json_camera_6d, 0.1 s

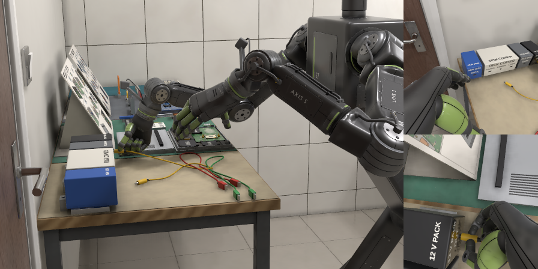R -249 58 1719, -51 77 -39, -4 43 90, 1, tips 16 35 106, 19 56 109, 6 45 63, -10 43 56, -22 42 51. L 2 -19 1317, -10 65 75, 98 -7 18, 96, tips 15 12 123, 21 -106 124, 4 -106 125, -13 -107 122, -28 -104 102. Base. Camera 515, -2 -97 -25
{"right": {"position": [-0.249, 0.058, 1.719], "rotation": [-0.859, -0.478, 0.183, -0.044, 0.426, 0.904], "gripper": 0.001, "thumb": [0.016, 0.035, 0.106], "index": [0.019, 0.056, 0.109], "middle": [0.006, 0.045, 0.063], "ring": [-0.010, 0.043, 0.056], "little": [-0.022, 0.042, 0.051]}, "left": {"position": [0.002, -0.019, 1.317], "rotation": [-0.170, -0.756, 0.632, 0.981, -0.067, 0.183], "gripper": 0.096, "thumb": [0.015, 0.012, 0.123], "index": [0.021, -0.106, 0.124], "middle": [0.004, -0.106, 0.125], "ring": [-0.013, -0.107, 0.122], "little": [-0.028, -0.104, 0.102]}, "base": [0.000, 0.000, 0.000]}

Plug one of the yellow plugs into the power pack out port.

{"right": {"position": [-0.256, 0.056, 1.717], "rotation": [-0.857, -0.482, 0.185, -0.045, 0.426, 0.903], "gripper": 0.000, "thumb": [0.021, 0.056, 0.093], "index": [0.023, 0.036, 0.094], "middle": [0.006, 0.045, 0.063], "ring": [-0.011, 0.042, 0.056], "little": [-0.022, 0.042, 0.051]}, "left": {"position": [0.001, -0.019, 1.317], "rotation": [-0.170, -0.756, 0.632, 0.981, -0.068, 0.183], "gripper": 0.096, "thumb": [0.015, 0.012, 0.123], "index": [0.021, -0.106, 0.124], "middle": [0.004, -0.106, 0.125], "ring": [-0.013, -0.107, 0.122], "little": [-0.028, -0.104, 0.102]}, "base": [0.000, 0.000, 0.000]}
